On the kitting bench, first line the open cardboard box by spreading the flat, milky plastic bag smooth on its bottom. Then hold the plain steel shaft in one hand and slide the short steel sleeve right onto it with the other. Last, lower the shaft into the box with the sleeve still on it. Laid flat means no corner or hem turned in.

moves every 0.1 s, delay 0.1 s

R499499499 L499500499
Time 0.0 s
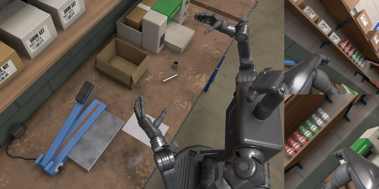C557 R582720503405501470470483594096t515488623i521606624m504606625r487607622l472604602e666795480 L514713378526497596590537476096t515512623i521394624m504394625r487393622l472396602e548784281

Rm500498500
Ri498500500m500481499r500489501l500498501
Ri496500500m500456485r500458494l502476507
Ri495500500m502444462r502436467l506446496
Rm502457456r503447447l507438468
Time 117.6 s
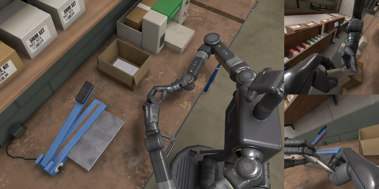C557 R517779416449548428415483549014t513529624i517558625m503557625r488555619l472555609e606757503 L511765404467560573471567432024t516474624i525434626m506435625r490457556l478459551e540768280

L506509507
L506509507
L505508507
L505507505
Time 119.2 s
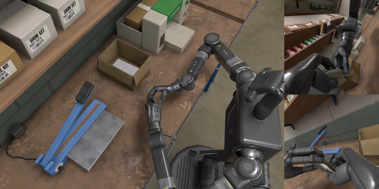C557 R517779416449548428415483549014t513529624i517558625m503557625r487555619l472555609e606756503 L514771409467559573471568432030t515478624i524432626m506433625r490457556l478459551e539769283

Lt500508500i500492500m500491500r500503503l500501504
Lt500508500r500502506l500501503
Rr500498499 Lt500503500r500501504l501501506
Lt500499500i499499500r500500503
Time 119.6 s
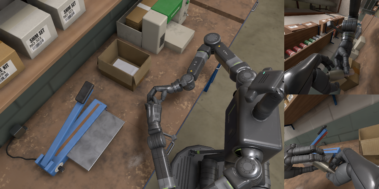C557 R517779416449548428415483549014t513529624i517559625m503557625r487555619l472555609e606756503 L514771409467559573471568432046t515485624i524424626m506424625r490460561l478460555e539769283

Lr500500502l501501504
Lr500500502l500500502
Lr500500502
Lr500500502l500500501
Lr500500502
Lr500500502
hold
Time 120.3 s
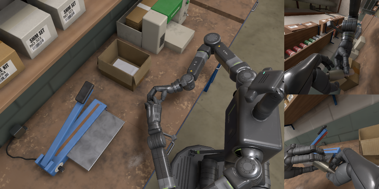C557 R517779416449548428415483549014t513529624i517559625m503557625r487555619l472555609e606756503 L514771409467559573471568432044t515483624i523424626m506424625r490460565l479461560e539769283

L503497496
L505493492
L507488487
L509485482
L510483477
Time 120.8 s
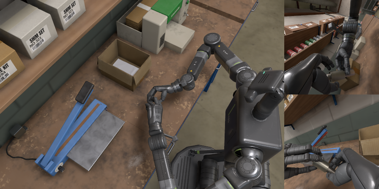C557 R517779416449548428415483549014t513529624i517559625m503557625r487555619l472555609e606756503 L516768405467559573471568432044t515483624i523424626m506424625r490460566l479461560e541766278

L510483474
L509486468
L507490462
L505493456
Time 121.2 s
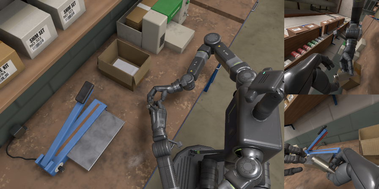C557 R517779416449548428415483549014t513529624i517559625m503557625r487555619l472555609e606756503 L519762393466559573471568432044t515483624i523424626m506424625r490460566l479461560e548765267

L504494453
L503496454
L503496458500500500500e531497473
L502497467e524494480
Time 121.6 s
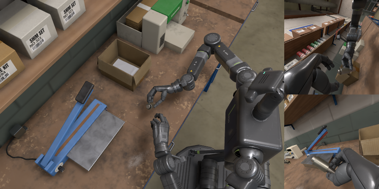C557 R517779416449548428415483549014t513529624i517559625m503557625r487555619l472555609e606757503 L520760375466559573471568432044t515483624i523424626m506424625r490460566l479461560e561766255

L501497478
L501498490
L500499497
hold
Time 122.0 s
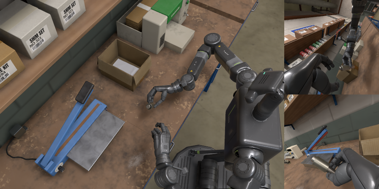C557 R517778416449548428415483549014t513529624i517559625m503557625r487555619l472555609e606757503 L520759367466559573471568432044t515483624i523424626m506424625r490460566l479461560e566765251

hold
hold
hold
Rr501499500
L500500501
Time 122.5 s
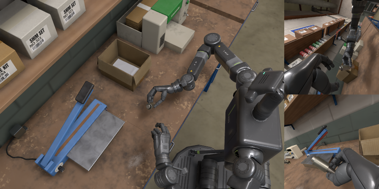C557 R517779416449548428415483549014t513529624i517559625m503557625r487556619l472555609e606757503 L520759367466559573471568432044t515483624i523424626m506424625r490460566l479461560e566765251

hold
hold
Rr500497499
hold
R500497502
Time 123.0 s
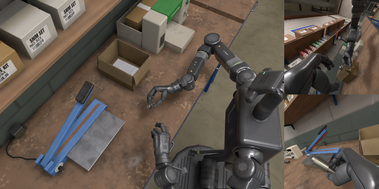C557 R517779416449548428415483549014t513529624i517559625m503557625r487556619l472555609e606757503 L520760367466559573471568432044t515483624i523424626m506424625r490460566l479461560e566765252

R498495505500500500500
R495491511501500499500
R493488516502501498500
R489485522503501497500
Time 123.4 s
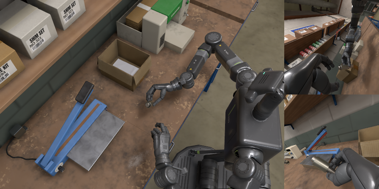C557 R515776420450550429415484549014t513529624i517559625m503557625r487556619l472555609e607754504 L520760367466559573471568432044t515483624i523424626m506424625r490460566l479461560e566765252

R487482528504501496500
R484478534505502495500
R482474538506502495500
R480473539506502494500e504472501
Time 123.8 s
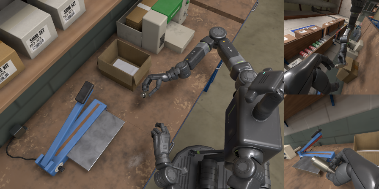C557 R509769433452558434415486550014t513529624i517559625m503557625r487556619l472555609e611744506 L520760367466559573471568432044t515483624i523424626m506424625r490460566l479461560e566765252

R480473540506502494500e503474501
R480475540506502494500e500478499 Le500500500
R480479541506502494500e497482497
R479483541506502494500
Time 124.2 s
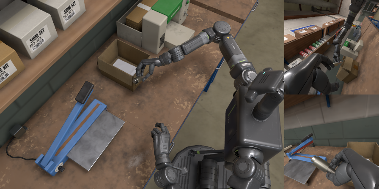C557 R500760450456567441415489551014t513529624i517559625m503557625r487556619l472555609e611735505 L520760367467559573471568432044t515483624i523424626m506424625r490460566l479461560e566765252

R479487542507503494500
R479491542507502494500
R478496542507502494500
R477499544507502494500
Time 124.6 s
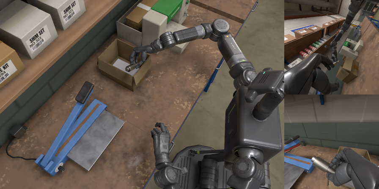C557 R491757468461577449415492553014t513529624i517559625m503557625r487556619l472555609e606731503 L520760367466559573471568432044t515483624i523424626m506424625r490460566l479461560e566765252

R477502544507503494500
R479502542507503495500
R481502538506502495500e478495489
R484501533505502496500
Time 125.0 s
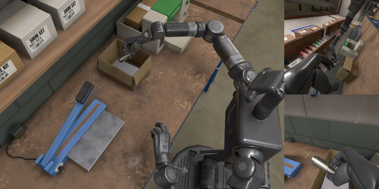C557 R482759486467584457416495555014t513529624i517559625m503557625r487556619l472555609e597730499 L520760367466559573471568432044t515483624i523424626m506424625r490460566l479461560e566765252

R487500527505502497500
R491501520504502497500
R494499513
R497498507501501499500
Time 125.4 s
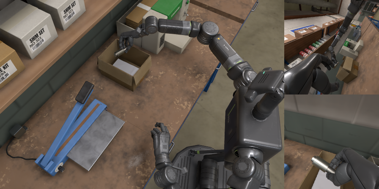C557 R477760496470588462417496556014t513529624i517559625m503557625r487556619l472555609e591730496 L520760367466559573471568432044t515483624i523424626m506424625r490460566l479461560e566765252

R500498503501500500500
hold
hold
R501497499
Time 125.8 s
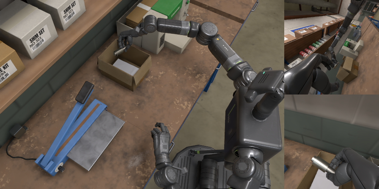C557 R477761497470588463417496556014t513529624i517559625m503557625r487556619l472555609e590730496 L520760367466559573471568432044t515483624i523424626m506424625r490460566l479461560e566765252

R501500499
R500506499501500500500
R500515500502500499500
R499524500503501499500
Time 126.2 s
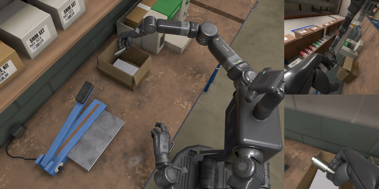C557 R476764497471589465417495556014t513529624i517559625m503557625r487556619l472555609e590731495 L520760367467559573471568432044t515483624i523424626m506424625r490460566l479461560e566765252

R499532500503501498500
R500539500504500497500e495509499
R500538500505500497500
R501537499506500497500
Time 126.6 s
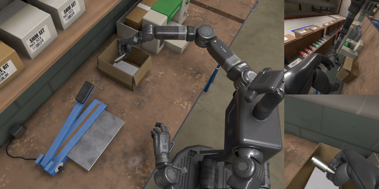C557 R476780497475592470417495556014t513529624i517559625m503557625r487556619l472555609e588735495 L520760367467559573471568432044t515483624i523424626m506424625r490460566l479461560e566765252

R501534499505500497500
R501533499505500497500
R501530499505500498500
R501528499505500498500
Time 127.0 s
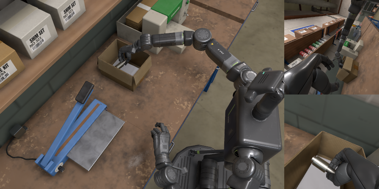C557 R476795497479595477417495556014t513529624i517559625m503557625r487556619l472555609e585740494 L520760367466559573471568432044t515483624i523424626m506424625r490460566l479461560e566765251

R501525500504500497500
R501522500504500497500
R502518500503500498500e493504495
R502515500502501499500
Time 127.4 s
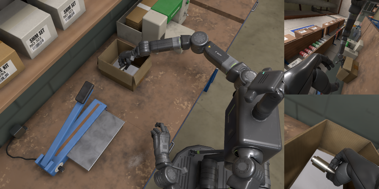C557 R476806498483597483417495555014t513529624i517559625m503557625r487556619l472555609e582744492 L520760367467559573471568432044t515483624i523424626m506424625r490460566l479461560e566765251

R501511499502500500500
R501510499
R501505500501500500500
R502502500
